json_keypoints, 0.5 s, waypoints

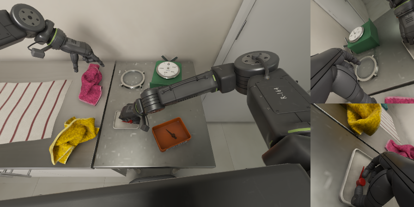R 387 69 4, 0 0 -100, 34 94 0, 10, tips 14 23 91, 15 56 92, 5 37 62, -8 34 55, -18 33 50. L 553 200 177, 0 0 -100, -19 98 0, 61, tips 13 11 103, 13 -89 104, 5 -36 63, -8 -34 56, -18 -33 50. Base. Head -6 57. Camera 123 -7 548, 54 -6 -84, -11 -99 0
{"right": {"points": [387.4, 69.5, 124.3, 382.4, 55.1, 4.3, 392.6, 83.5, 4.2], "thumb": [14.5, 23.3, 90.7], "index": [14.6, 55.5, 91.8], "middle": [5.4, 36.7, 62.2], "ring": [-8.3, 34.0, 55.3], "little": [-17.9, 32.8, 49.6]}, "left": {"points": [552.7, 199.7, 297.2, 544.9, 239.4, 177.2, 560.2, 160.3, 177.2], "thumb": [12.9, 10.8, 103.2], "index": [13.2, -88.6, 103.7], "middle": [4.7, -36.1, 63.1], "ring": [-8.4, -33.8, 55.7], "little": [-18.1, -32.5, 50.5]}, "base": [0.0, 0.0, 0.000], "head": [-0.111, 0.998]}

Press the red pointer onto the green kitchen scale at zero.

{"right": {"points": [386.6, 68.5, 123.2, 383.5, 58.5, 3.1, 391.0, 79.9, 3.2], "thumb": [14.5, 26.8, 90.7], "index": [15.7, 47.8, 91.9], "middle": [5.4, 36.7, 62.4], "ring": [-8.4, 33.8, 55.3], "little": [-17.4, 32.8, 48.8]}, "left": {"points": [551.6, 199.3, 297.7, 545.1, 239.1, 177.8, 560.3, 160.5, 177.6], "thumb": [13.3, 10.1, 103.5], "index": [13.3, -89.5, 104.1], "middle": [4.8, -36.1, 63.0], "ring": [-8.5, -34.1, 55.5], "little": [-17.6, -32.9, 51.4]}, "base": [-0.2, 0.2, 0.000]}
